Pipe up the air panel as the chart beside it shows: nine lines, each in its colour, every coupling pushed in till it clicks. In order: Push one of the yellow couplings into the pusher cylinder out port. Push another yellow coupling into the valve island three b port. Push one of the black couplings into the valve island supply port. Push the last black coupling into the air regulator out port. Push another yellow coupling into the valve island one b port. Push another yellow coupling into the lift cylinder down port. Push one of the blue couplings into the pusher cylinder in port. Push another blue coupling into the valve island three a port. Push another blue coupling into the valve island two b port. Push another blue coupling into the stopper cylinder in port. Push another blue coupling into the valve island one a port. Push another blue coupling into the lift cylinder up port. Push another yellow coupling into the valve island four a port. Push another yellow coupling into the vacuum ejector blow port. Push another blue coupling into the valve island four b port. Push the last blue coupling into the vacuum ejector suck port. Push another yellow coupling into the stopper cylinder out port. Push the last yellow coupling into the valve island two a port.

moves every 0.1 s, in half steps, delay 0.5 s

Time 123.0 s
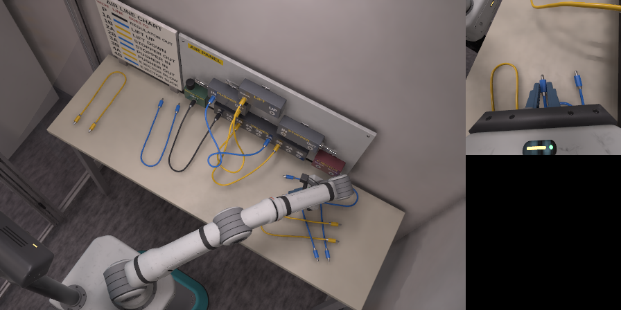C567 R564906385444582513523500597014e511852342

R499382513510562510500
R500382514511562509500
R500382514513562508500
R502382513513562505500
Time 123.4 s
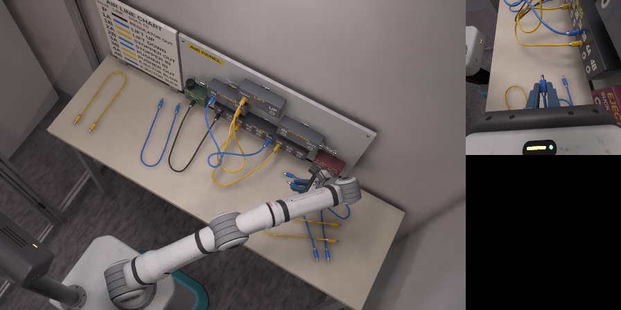C567 R564880387447577536556500583014e509844336

R501382512514562503500
R499382513514562503500
R500382514516562501500
R500384514514562500500
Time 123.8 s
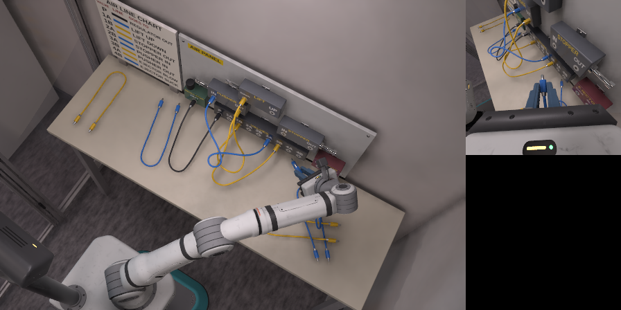C567 R564854390464569563587500549014e498828328

R500384514513562498500
R501382512514562495500
R500382514513562494500
R500384514512562492500
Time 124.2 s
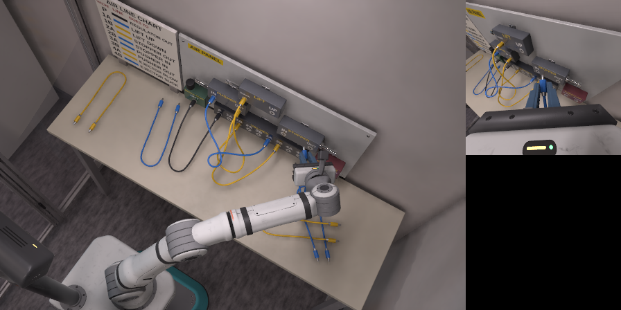C567 R564828393496560580600500505014e481813322

R501384516509564489500
R504388519509550489500
R504398527509524492500
R511442529505494497500
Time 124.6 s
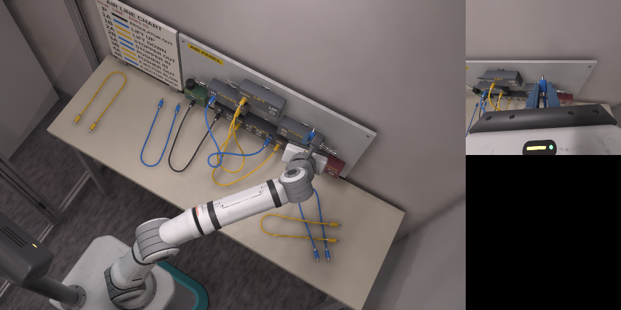C567 R564802395534551579591501460014e463804319

R511496526498462501500
R498544521493446505500
R481582518488448508500
R460604516484462509500
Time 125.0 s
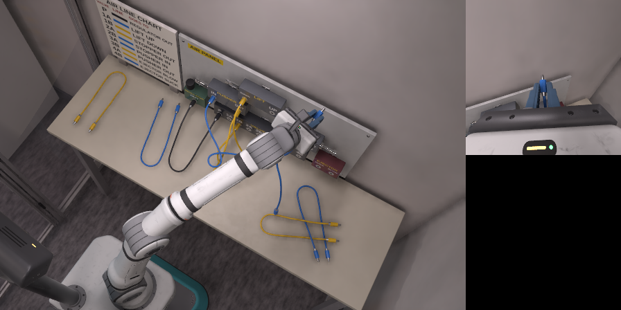C567 R563777399565542563569500428014e456803322

R448614509481482508500
R443620503480496509500
R441620502478502510500
R445620504478504510500
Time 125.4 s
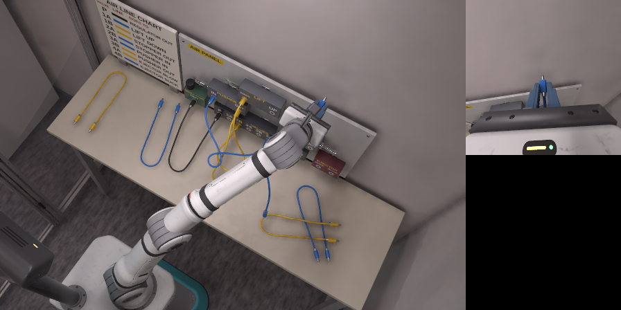C567 R564778404546545577586500448014e469808328

R446618503480504509500
R445618502481504508500
R448620502484502509500
R449620504486502507500
